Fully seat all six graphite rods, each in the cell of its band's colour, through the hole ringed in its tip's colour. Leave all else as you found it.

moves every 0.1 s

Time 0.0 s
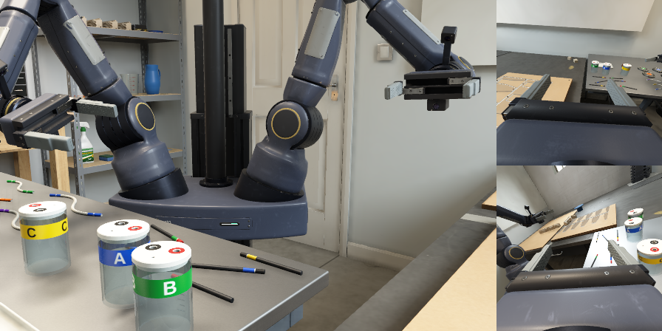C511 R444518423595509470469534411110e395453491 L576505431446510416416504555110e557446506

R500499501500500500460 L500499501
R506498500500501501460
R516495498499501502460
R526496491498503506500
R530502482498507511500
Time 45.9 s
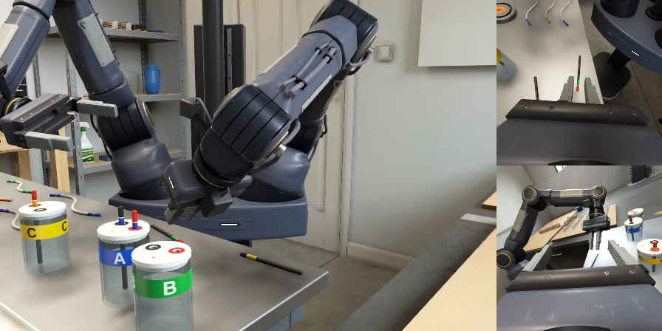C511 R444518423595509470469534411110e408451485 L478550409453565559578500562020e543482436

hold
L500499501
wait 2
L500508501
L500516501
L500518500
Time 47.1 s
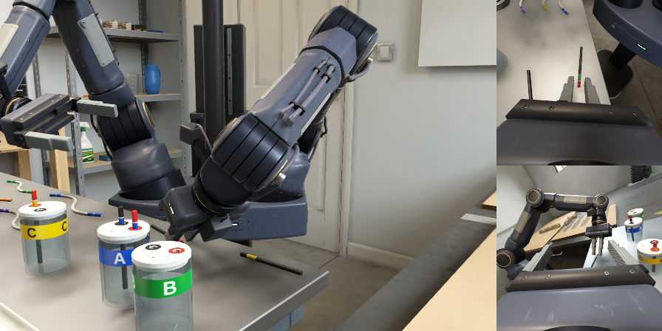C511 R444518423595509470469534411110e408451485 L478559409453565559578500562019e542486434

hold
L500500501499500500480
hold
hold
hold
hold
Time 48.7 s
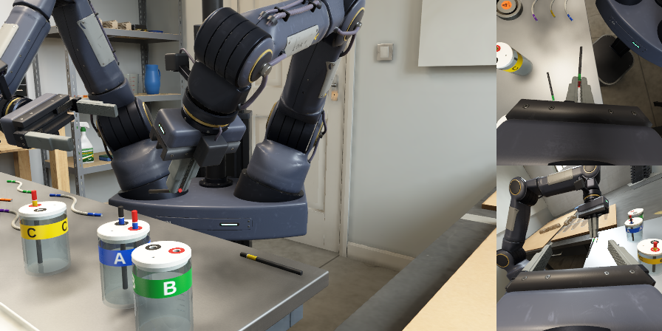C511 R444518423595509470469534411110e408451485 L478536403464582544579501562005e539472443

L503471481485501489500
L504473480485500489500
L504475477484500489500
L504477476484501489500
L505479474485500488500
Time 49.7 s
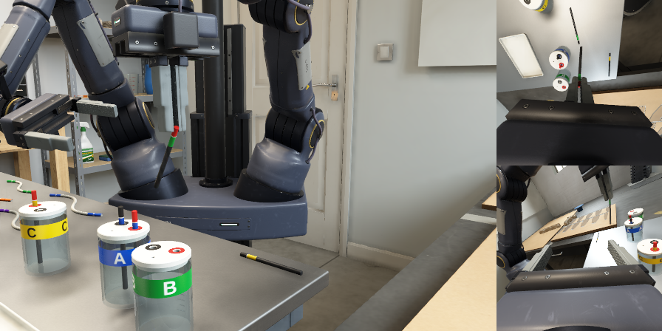C511 R444518423595509470469534411110e408451485 L483514374506599489580502560005e519467448

L505491472485500489500
L505492473484501489500
L504493474484501488500
L504496476485500488500
L505498477485500488500
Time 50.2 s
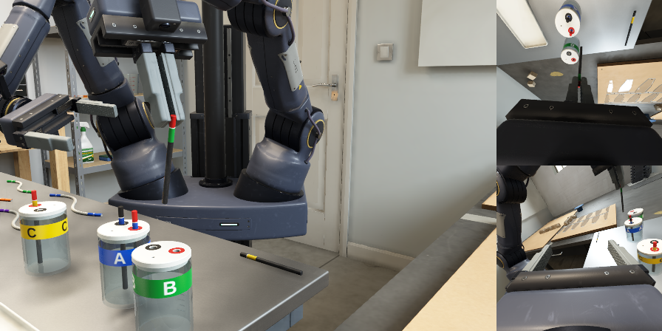C511 R444518423595509470469534411110e408451485 L485511361525590465581501559005e510469449

L504499480485501489500
L504500482486500490500
L503504484490500492500
L503509487495500496500
L503508491
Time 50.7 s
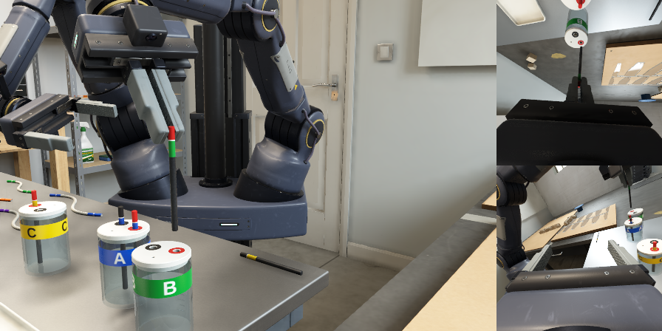C511 R444518423595509470469534411110e408451485 L487513350538576447581500559005e505471449

L502504497499500500500
hold
hold
hold
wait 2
L502499502
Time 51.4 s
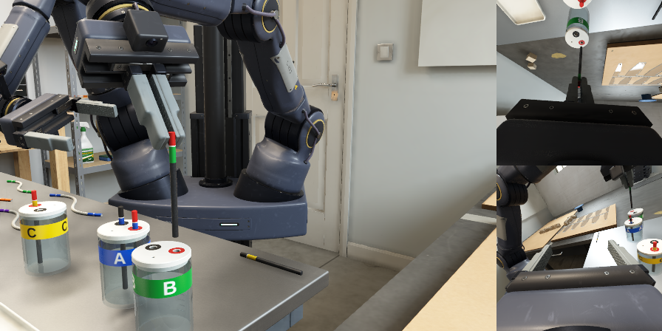C511 R444518423595509470469534411110e408451485 L487514350538576447581500559005e504472448

hold
L501499501
hold
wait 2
L501502501
L501504500
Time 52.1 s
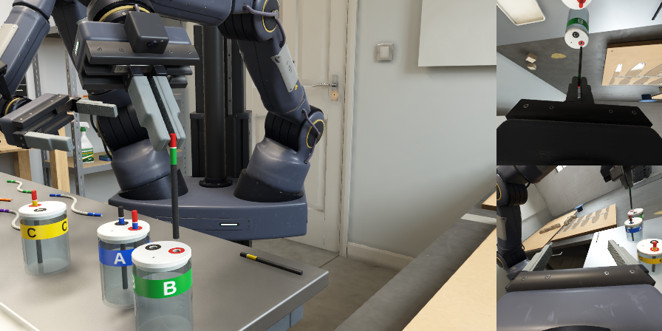C511 R444518423595509470469534411110e408451485 L487515350538576447581500559005e505471449

L501505500
L501505501
L501504501
L501504501e503502497
L501504501
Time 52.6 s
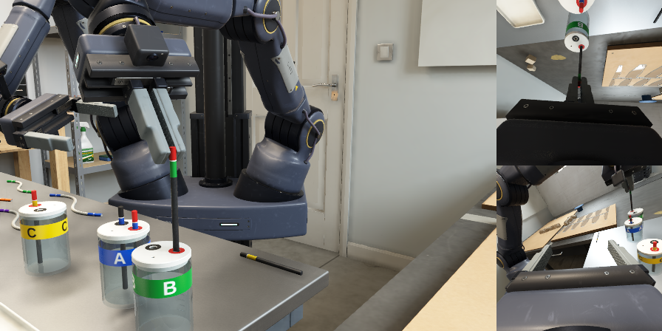C511 R444518423595509470469534411110e408451485 L487518349538576447581500559005e505472448

L501504501
hold
hold
hold
L501507501
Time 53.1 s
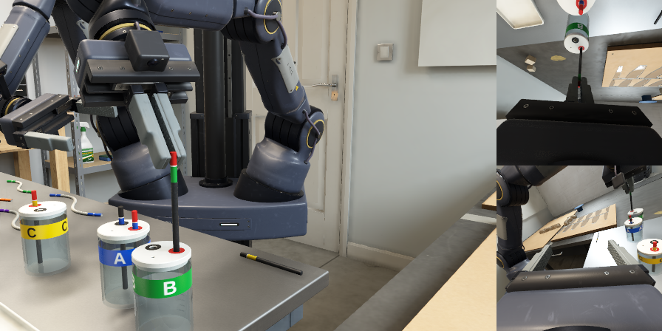C511 R444518423595509470469534411110e408451485 L487519349538576447581500559005e505472448

L501516501500501500500
L502523501499501499500
L501525501
L500524501
L501523501
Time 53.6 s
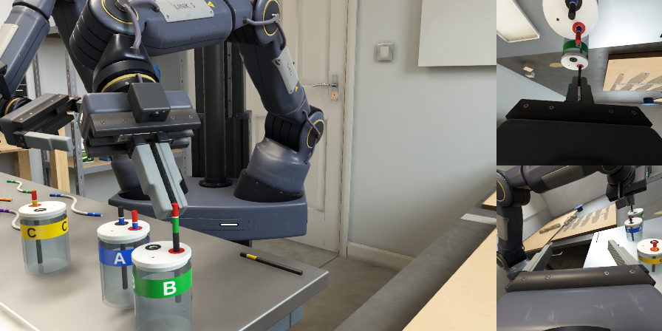C511 R444518423595509470469534411110e408451485 L487532349539575446582500558005e505473447

L501518501
L501513502
L501509501
L501505501
hold
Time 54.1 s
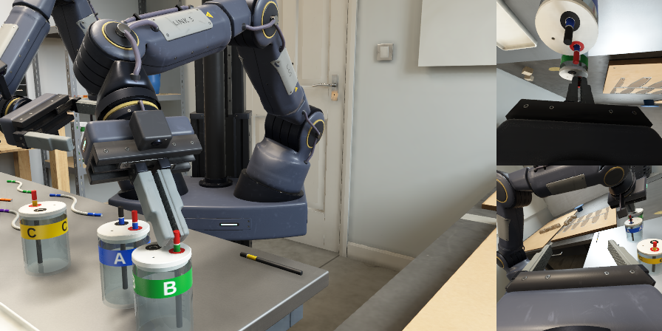C511 R444518423595509470469534411110e408451485 L487537349539575446582500558005e504474446

L501501501
hold
hold
L501501501500500500515
hold
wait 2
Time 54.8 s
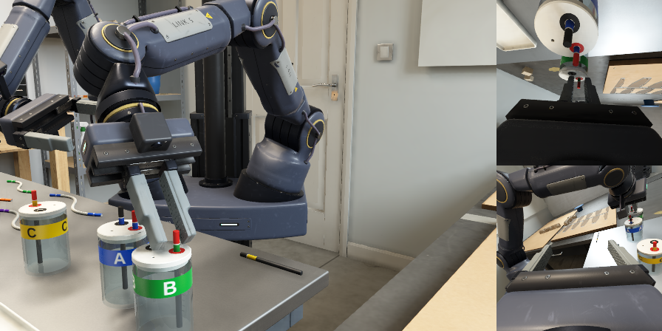C511 R444518423595509470469534411110e408451485 L487538349539574446582500558020e504474446

hold
hold
L501492501
L501481501
L504477512499498499500
L512482530498493498500
